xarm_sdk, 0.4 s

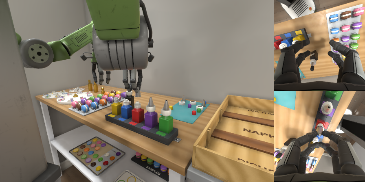R 343 -113 1033, 1 0 -100, -100 1 -1, 9, tips 18 -11 146, 18 15 146, -18 4 146, -18 -7 146. L 433 100 1045, 0 0 -100, 58 81 0, 52, tips 19 34 146, 18 -34 146, -18 -34 146, -18 34 146. Base. Camera -197 -318 1170, 91 32 -25, 32 -95 -4
right.set_servo_cartesian([343.2, -113.0, 1032.7, -179.3, 0.1, -90.8])
right.set_gripper_position(64)
right.move_thumb(18.4, -10.9, 146.3)
right.move_index(18.4, 14.6, 146.1)
right.move_middle(-18.4, 4.0, 146.3)
right.move_ring(-18.4, -7.4, 146.3)
left.set_servo_cartesian([433.5, 99.8, 1044.9, -180.0, -0.3, 144.4])
left.set_gripper_position(353)
left.move_thumb(18.6, 34.4, 146.3)
left.move_index(18.4, -33.9, 146.5)
left.move_middle(-18.4, -34.4, 146.5)
left.move_ring(-18.4, 34.3, 146.5)
base.move(0.0, 0.0, 0.0)

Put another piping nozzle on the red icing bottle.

right.set_servo_cartesian([340.6, -110.8, 1021.1, -179.6, 0.3, -90.4])
right.set_gripper_position(0)
right.move_thumb(18.3, -4.1, 143.1)
right.move_index(18.4, 5.1, 142.6)
right.move_middle(-18.4, -6.0, 141.4)
right.move_ring(-18.4, 2.4, 141.7)
left.set_servo_cartesian([434.7, 99.5, 1044.4, -180.0, -0.3, 144.4])
left.set_gripper_position(360)
left.move_thumb(18.6, 35.1, 146.3)
left.move_index(18.4, -34.3, 146.5)
left.move_middle(-18.4, -34.7, 146.5)
left.move_ring(-18.4, 35.4, 146.5)
base.move(0.1, 0.1, 0.0)
